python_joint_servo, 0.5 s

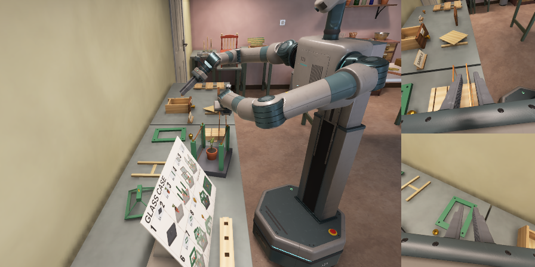R joints 46 75 -45 125 -135 63 52, 644 -436 256, 77 0 -64, 0 -100 0, 22. L joints 80 5 -100 97 -74 35 -34, 432 -270 151, -30 -70 -64, -93 37 2, 28. Torso joints 747. Base. Camera 936 887 724, -25 -84 -49, -95 30 -4
right.servo_j([0.798, 1.308, -0.782, 2.176, -2.358, 1.097, 0.904])
right.gripper.move(0.022)
left.servo_j([1.400, 0.089, -1.751, 1.685, -1.298, 0.608, -0.591])
left.gripper.move(0.028)
torso.move(0.747)
base.move(0.000, 0.000, 0.000)

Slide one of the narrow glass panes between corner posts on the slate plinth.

left.servo_j([1.359, 0.084, -1.768, 1.658, -1.315, 0.597, -0.619])
